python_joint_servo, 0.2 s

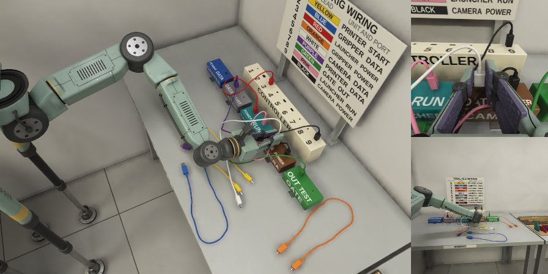R joints -20 99 116 100 -13 -78 64, 921 -185 80, 97 10 -21, 10 -99 2, 17. Torso joints 592. Base. Camera 523 -655 896, 19 54 -82, 94 -33 0
arm.servo_j([-0.358, 1.728, 2.023, 1.748, -0.218, -1.354, 1.109])
arm.gripper.move(0.017)
torso.move(0.592)
base.move(0.000, 0.000, 0.000)

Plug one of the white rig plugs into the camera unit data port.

arm.servo_j([-0.350, 1.708, 2.037, 1.735, -0.202, -1.354, 1.100])
arm.gripper.move(0.000)
